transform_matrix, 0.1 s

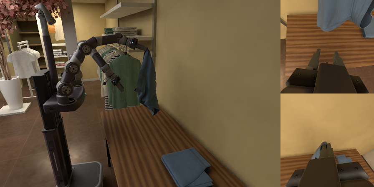R 678 -71 736, 92 -17 -36, -1 -92 40, 3. L 482 -39 398, 56 -2 -83, -10 -99 -4, 45. Base. Camera 414 -1397 877, 15 92 -36, 99 -17 -1
right matrix: 0.401 -0.012 0.916 0.678 0.360 -0.918 -0.170 -0.071 0.843 0.397 -0.363 0.736; gripper: 0.003
left matrix: 0.824 -0.102 0.557 0.482 -0.108 -0.994 -0.023 -0.039 0.556 -0.041 -0.830 0.398; gripper: 0.045
base: 0.000 0.000 0.000

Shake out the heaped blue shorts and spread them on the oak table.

right matrix: 0.398 -0.014 0.917 0.678 0.358 -0.918 -0.170 -0.071 0.845 0.396 -0.361 0.737; gripper: 0.002
left matrix: 0.732 0.116 0.672 0.506 0.031 -0.990 0.137 -0.072 0.681 -0.079 -0.728 0.412
